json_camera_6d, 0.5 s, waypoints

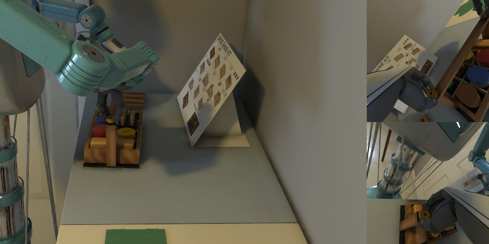R -203 -14 1549, -4 91 41, -77 -29 57, 19, tips 14 29 124, 24 64 125, 7 63 124. L -212 -144 1832, -6 90 43, -96 -16 21, 19, tips 16 -27 124, 24 -62 125, 6 -60 125. Base. Camera 800, 5 -91 -41
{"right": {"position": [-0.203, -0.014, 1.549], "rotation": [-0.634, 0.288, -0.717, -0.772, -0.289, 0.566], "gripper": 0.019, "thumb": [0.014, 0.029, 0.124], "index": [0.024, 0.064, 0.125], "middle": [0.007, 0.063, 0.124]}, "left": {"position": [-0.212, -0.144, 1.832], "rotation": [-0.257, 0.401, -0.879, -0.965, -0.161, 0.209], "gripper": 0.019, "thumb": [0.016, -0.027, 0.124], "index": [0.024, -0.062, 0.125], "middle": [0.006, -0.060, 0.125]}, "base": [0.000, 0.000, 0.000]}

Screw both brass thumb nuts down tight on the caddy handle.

{"right": {"position": [-0.204, -0.013, 1.548], "rotation": [-0.996, -0.079, 0.043, 0.071, -0.404, 0.912], "gripper": 0.004, "thumb": [0.017, 0.048, 0.118], "index": [0.022, 0.054, 0.122], "middle": [0.006, 0.054, 0.121]}, "left": {"position": [-0.213, -0.145, 1.833], "rotation": [-0.932, 0.101, -0.348, -0.358, -0.409, 0.839], "gripper": 0.004, "thumb": [0.016, -0.047, 0.118], "index": [0.022, -0.052, 0.121], "middle": [0.006, -0.048, 0.120]}, "base": [0.000, 0.000, 0.000]}
